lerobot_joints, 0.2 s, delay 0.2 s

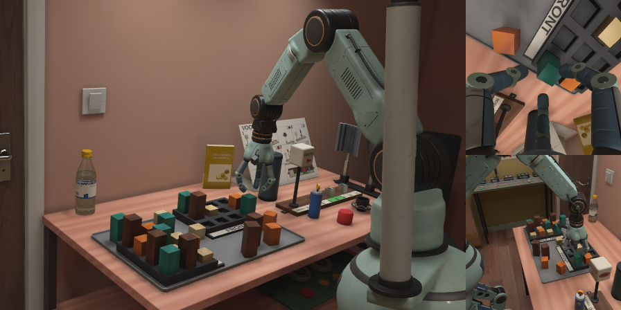R joints 24 36 96 7 39 -24, 465 -218 114, 3 0 -100, 100 -10 2, 49, tips 0 -32 146, 29 16 146, -28 16 146. Torso joints 241. Base. Camera -327 1061 646, 55 -79 -28, -80 -59 11
{"j1.pos": 24.2, "j2.pos": 35.6, "j3.pos": 96.1, "j4.pos": 7.4, "j5.pos": 38.8, "j6.pos": -24.1, "grip.pos": 34, "thumb_x.pos": 0.0, "thumb_y.pos": -31.7, "thumb_z.pos": 146.0, "index_x.pos": 28.7, "index_y.pos": 16.1, "index_z.pos": 146.3, "middle_x.pos": -28.3, "middle_y.pos": 15.8, "middle_z.pos": 146.2, "t1.pos": 240.6, "forward.pos": 0.0, "left.pos": 0.0, "turn_left.pos": 0.0}

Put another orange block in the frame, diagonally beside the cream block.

{"j1.pos": 25.7, "j2.pos": 32.3, "j3.pos": 106.7, "j4.pos": 7.9, "j5.pos": 32.6, "j6.pos": -41.9, "grip.pos": 36, "thumb_x.pos": 0.0, "thumb_y.pos": -33.4, "thumb_z.pos": 146.4, "index_x.pos": 28.9, "index_y.pos": 16.3, "index_z.pos": 146.2, "middle_x.pos": -29.4, "middle_y.pos": 17.0, "middle_z.pos": 146.2, "t1.pos": 240.5, "forward.pos": 0.1, "left.pos": 0.0, "turn_left.pos": 0.0}
